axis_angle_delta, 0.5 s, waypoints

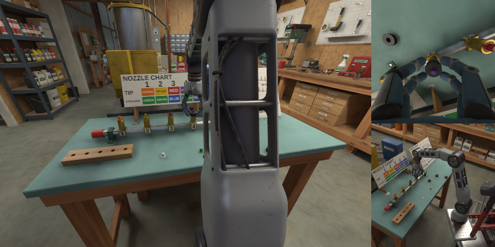R 716 -363 97, 0 0 -100, 86 52 0, 27, tips 18 -22 147, 18 22 146, -18 22 147, -18 -22 147. Base. Head -47 27. Camera 312 123 366, 61 -65 -46, -73 -68 0

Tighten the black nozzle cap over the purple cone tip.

position: 0.0 0.0 0.0; rotation: 0.00 0.00 -1.00 3.0; gripper: 1.1; thumb: 0.0 1.0 0.0; index: 0.0 -0.8 0.0; middle: 0.0 -1.0 0.0; ring: 0.0 1.1 0.0
base: 0.0 0.0 0.0
